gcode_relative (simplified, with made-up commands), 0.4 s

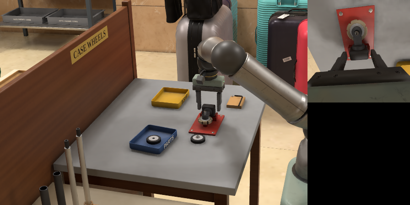R 449 -217 60, 0 0 -100, 100 -1 0, 64. Base. Camera 29 1478 885, 32 -85 -42, -94 -33 -6

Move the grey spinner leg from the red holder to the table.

G91 G1 X0.1 Y-0.2 Z-1.2 A0.0 B0.0 C0.0 S23.7
